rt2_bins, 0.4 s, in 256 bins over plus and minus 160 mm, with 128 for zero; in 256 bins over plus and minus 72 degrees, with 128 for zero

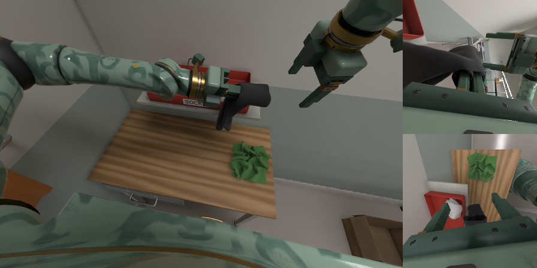R 448 -160 1319, 25 5 -97, -93 -25 -26, 90. L 427 -39 1290, 24 -94 -24, -39 -32 87, 4. Base. Head 11 54. Camera 92 14 1554, 57 12 -81, 20 -98 0

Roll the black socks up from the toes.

0 128 128 128 128 128 128 46 136 137 124 135 117 126 241 128 128 128 128 128
